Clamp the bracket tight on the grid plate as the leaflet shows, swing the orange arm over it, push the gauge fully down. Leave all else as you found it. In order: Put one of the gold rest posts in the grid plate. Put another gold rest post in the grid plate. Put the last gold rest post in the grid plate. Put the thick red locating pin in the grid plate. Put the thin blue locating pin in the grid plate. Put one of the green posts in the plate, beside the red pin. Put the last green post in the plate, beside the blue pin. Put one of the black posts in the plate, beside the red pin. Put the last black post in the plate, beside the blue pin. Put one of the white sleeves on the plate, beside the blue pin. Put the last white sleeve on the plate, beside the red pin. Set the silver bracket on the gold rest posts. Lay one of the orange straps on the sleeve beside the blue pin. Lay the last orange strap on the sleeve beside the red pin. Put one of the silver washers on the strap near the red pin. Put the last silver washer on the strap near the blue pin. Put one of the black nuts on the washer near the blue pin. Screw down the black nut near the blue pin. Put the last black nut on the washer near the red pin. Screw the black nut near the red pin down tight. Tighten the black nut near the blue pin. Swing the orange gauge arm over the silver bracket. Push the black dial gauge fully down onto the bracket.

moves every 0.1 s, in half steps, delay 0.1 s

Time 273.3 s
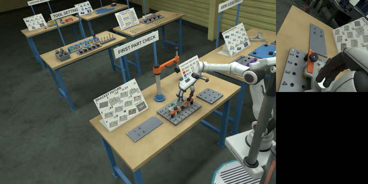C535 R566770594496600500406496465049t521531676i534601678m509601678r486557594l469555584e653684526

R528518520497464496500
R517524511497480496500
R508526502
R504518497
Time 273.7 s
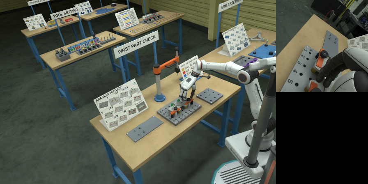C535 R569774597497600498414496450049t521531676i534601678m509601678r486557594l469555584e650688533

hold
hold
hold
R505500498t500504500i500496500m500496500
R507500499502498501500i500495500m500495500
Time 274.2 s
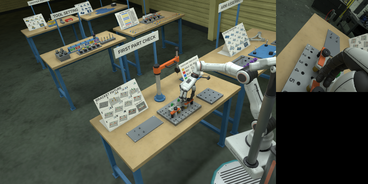C535 R569775596498600498414497450047t521532676i534601678m509601678r486557594l469555584e650688533

Rt500504500i500495500
Rt500503500i500495500m500495500
Rt500503500i500495500m500495500
Rt500503500i500495500
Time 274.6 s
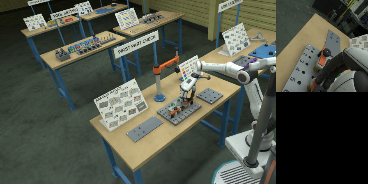C535 R570776597497600499414497449037t521536676i534595678m508595678r486557594l469555584e650688533

Rt500503500i500495500m500495500
Rt500504500i500495500m500495500
Rt500504500i500495500
Rt500499500i500495500m500495500
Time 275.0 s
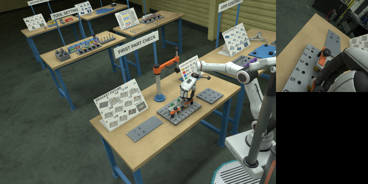C535 R570776597497600499414497449028t521539677i534588678m508589678r486557594l469555584e650688533

Ri500499500m501495500
Rm501499500
Rt501513497i499494498m500497498r500500498l501500499
Rt502524494i498489496m499493496r500500496l501501496
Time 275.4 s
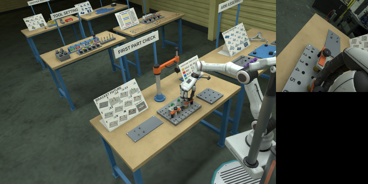C535 R570776597497600499414497449028t521538676i534587678m509586678r486557594l469555584e650688533

Ri498488496m499491495r500500496
R503498499500502500500r500500496l501501496
R503496499499510502500r500500496l501501497
R503496499499518502500m500491497r500500496l501501497
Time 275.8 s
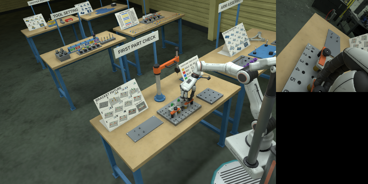C535 R570776597497600498412497452024t521541676i534586678m509586677r486557588l470557579e651687533

R503498499500528500500t502520495m500492497r499501496l500501497
R503496499500538500500r499501496l500501497
R503496499502542501500t503521494i497488496m499490496r499501496l500501497
R503496499502542501500t504524493i497487496m499489495r500501496l500501497
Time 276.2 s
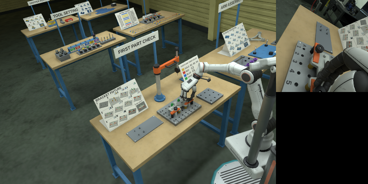C535 R570776597497600498403497476023t520541676i534586678m509586677r486558583l470558575e655683526

R503496499502542501500t505527492i497485495m499487495l500501497
R503496499502542501500t505526492i498486495m500488495r500502498
R503496499504542502500t505520495i498489497m500491497r500502498l500501499
R503496499504542502500
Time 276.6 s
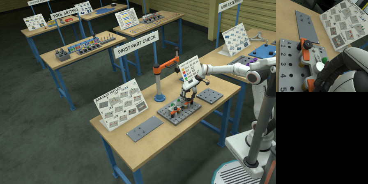C535 R570776597497600499400497508023t519541676i535585678m509586677r486560580l469559572e659680517

R503496499502542501500m499491496r499502499
R503498499502542501500i497489496m499490496
R503498499502536501500
R503496499502528501500t507522494i497489496
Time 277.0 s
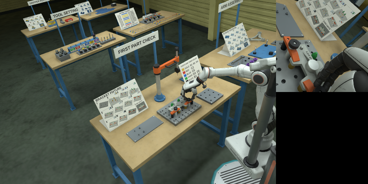C535 R570776597497600501407497536023t518541676i534585678m509586678r485561579l469560572e663678510

R503496499502516501500t508525493i497487496m500488495
Rt509528492i497486495m499487494
Rt510529491i497485495m499486494
hold
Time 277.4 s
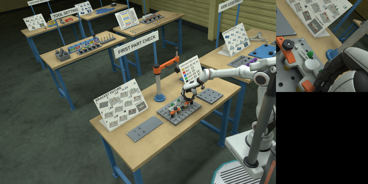C535 R570776597497600502410496542023t518541676i534585678m509587678r485561579l469560572e663677509

R502496501500502500500
R502498501500510500500
R502498501500520500500
R504498500500530500500
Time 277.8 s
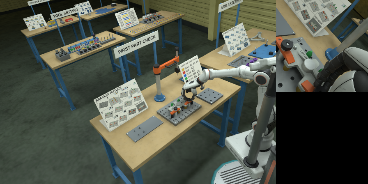C535 R570776597497600501411497546023t518541676i534585678m508586678r485561579l469560572e664677508

R504498500500538500500
R504498500500538500500
R503498499501538498500t511529491i497484494
R503498499501538498500
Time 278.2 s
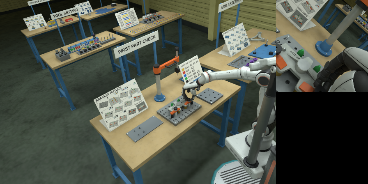C535 R570776597498600502428497570023t518542676i534585678m508587678r485561579l469560572e665677505

R504498500500538500500
R504498500500538500500
R504498500501534498500t513529491
R504498500501524498500
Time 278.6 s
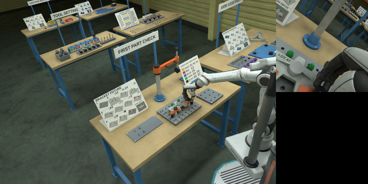C535 R570776597498600502448497585022t517542676i535585678m508586678r485561579l469560572e665677504

R504498500500514500500
hold
Rt515529491i495484494
hold
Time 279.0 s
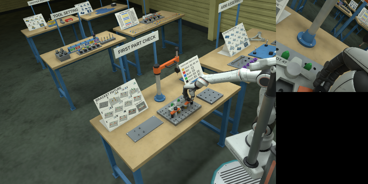C535 R570776597498600503452497588022t517542676i536585678m508586678r485561579l469560572e665677503

R503498499500500500500
Rt516529491
hold
hold
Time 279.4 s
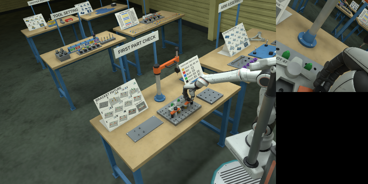C535 R570776597498600503451497587022t517542676i535585678m508586678r485561579l469560572e665677503

Rt512521494i497488496m500490496
R504498500500504500500t504506499i499497499m500497499
R504496500500506500500t500499500i500501500m500501500
Rt500499500i500501500m500501500
Rt500498500i499501500m500502500
Rt501498500i499501500m500502500
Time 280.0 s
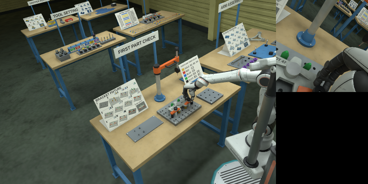C535 R570775597498600503453497588027t517540676i536588679m508588678r485561579l469560572e665677503

Rt502494500i499507499m500508500r501499502l500499502
Rt503489500i500513499m500512500r501498506l500497504
Rt503489500i499516499m501514500r501495507l500497508
Rt502494500i499510500r500498508l500499504
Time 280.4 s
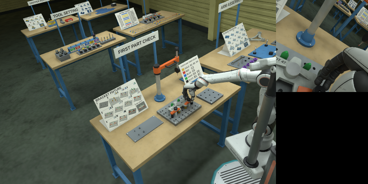C535 R570775597498600503453497588040t519534676i535595678m508596678r486560582l468559574e665677503

Rl502497505
Rr499500506l502498504
Rr499500503
Rr500500503l501500502
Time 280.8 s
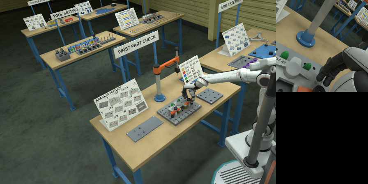C535 R570775597499600503453497588055t521528676i534605678m509605678r486558590l470555581e664677503

R502494501r500500502l500501502
R503472499
R503450499
R503438499
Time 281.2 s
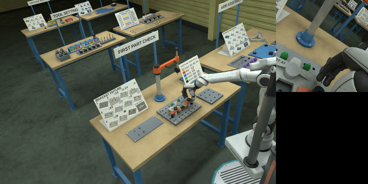C535 R570772597499600503453497588055t521528676i534605678m509605678r486557594l470555584e666676502

R503446499
R503468499
R503490499
hold
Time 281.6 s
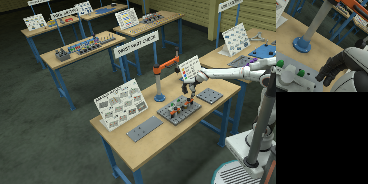C535 R570763597498600503454497588055t521528676i534605678m509605678r486557594l470556584e667676501

hold
Rt502501500i500501500
Rt526506501i501517501m500508502r500500502
Rt560539489i503552493m500528504r499502529l501496508
Rt572569466i504582472m499578492r494544571l494514546
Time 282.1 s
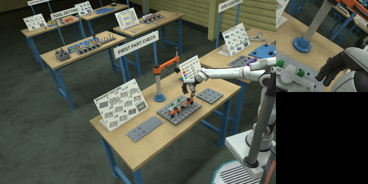C535 R570763597499600503453497588057t527529677i534609678m509606679r486557594l470556584e667676501

Rt548590443i503575463m497598469r489619561l482566562
Rt502584439i501541473m497568472r490641514l469608533
Rt480554460i500514488m498527482r495603472l474601492
Rt490521482i499504495m500505496l488553477
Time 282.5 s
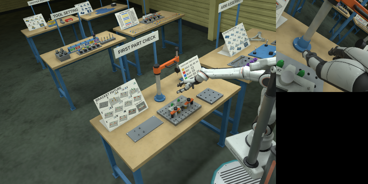C535 R570763597498600503454497588048t595633615i538698644m506707655r475684657l445638645e667676501

Rt494500501i494486513m499487509r500506494l501515488
Rt496478515i486443536m499431525r501468521l505490508
Rt480459519i487394538m500371496r506394523l513437521
Rt465442510i494393520m503376451r510362472l522394491
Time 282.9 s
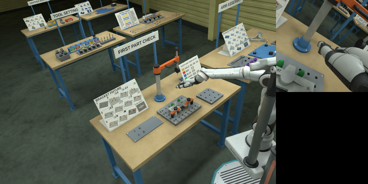C535 R570763597499600503453497588024t582638613i531681659m505686669r475696647l442667628e667676501

Rt454441493i500425499m504428430r509395434l522406454
Rt468460490i502468494l525455444
Rt482480496m501497483l509493467
Rt490496496i500501500m500499495r501499491l501499489
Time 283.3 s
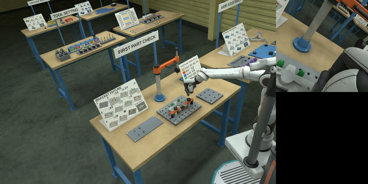C535 R570763597499600503453497588000t543570620i524568677m509562611r485556605l468556599e667676501

R501496503502500501500t497499497m500500497r500501493l501500493
R496486518505502504500t498499498l500500496
R490476531506506505500t498500497
R489474537507506508500
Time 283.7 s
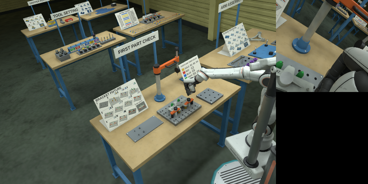C535 R570762598497600504454495589000t533561618i525566676m509562606r486557594l469555585e667676501

R488478534507504508500t498502497i499502501
R495484520t499502497
R499494506504502502500t499502497
Ri500501500
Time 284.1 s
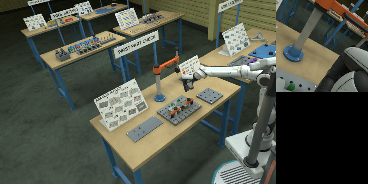C535 R567758605493599508457490590000t530562615i525567677m509562605r486557594l468555585e665677504

hold
R503496499
R503486499i500499500e501488498
R503470499e500472500
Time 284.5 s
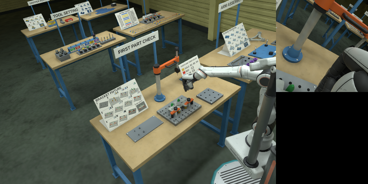C535 R567758605493599509458489590000t530563614i525568676m509562605r486557594l468555585e665677503

R503456499i500500501e501460498
R503448499i500501500e501458498
R503448499e501458498
R503454499i499502501e500458500
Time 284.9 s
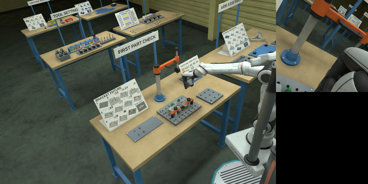C535 R567749605493599510458488590000t530562614i525565676m509562605r486557594l468555585e665669503

R503460499e500458500
R503468499i500503501e499458502
Re499474502
R503496499
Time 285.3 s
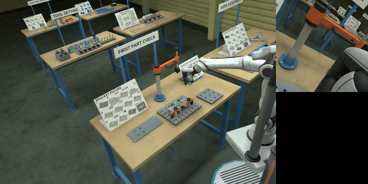C535 R567740605493599510458488590000t530563614i525567677m509562605r486557594l468555585e665659503

hold
hold
hold
R493484519503494504500
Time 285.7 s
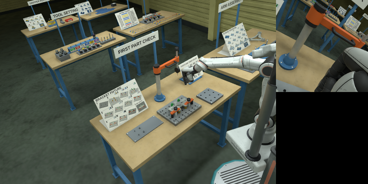C535 R567740605493599510458488590000t530563614i525568677m509562605r486557594l468555585e665659503

R484472541506488505500
R476460564510482507500
R468450575513478511500
R464444583514474513500
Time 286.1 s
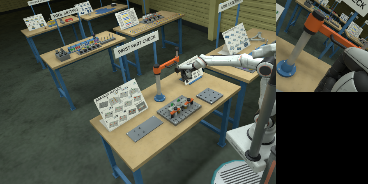C535 R563735614489599513451484586000t530563614i525568677m509562605r486557594l468555585e662660507

R465444585514476516500
R465444585518480518500
R466442584520486519500
R464440583518498513500
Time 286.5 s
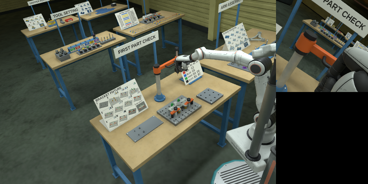C535 R554724632478596519439471574000t530563614i525568677m509562605r486557594l468555585e656663518

R461440579514508507500
R463450567510510503500
R472462553506508501500
R485482535504506500500
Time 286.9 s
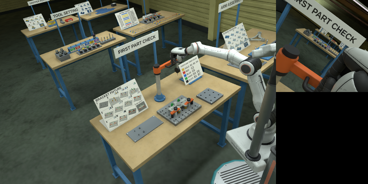C535 R545713650474593528441462572000t530563614i525568677m509562605r486557594l468555585e648669529

R493496519504504500500
R497502505
hold
hold
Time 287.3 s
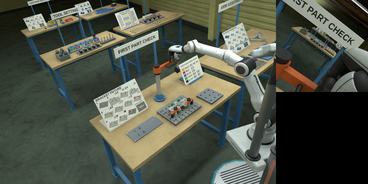C535 R542711655476592530443461573000t530563614i525568677m509562605r486557594l468555585e644672533

hold
R500506500
R499516502
R499528502500502500500
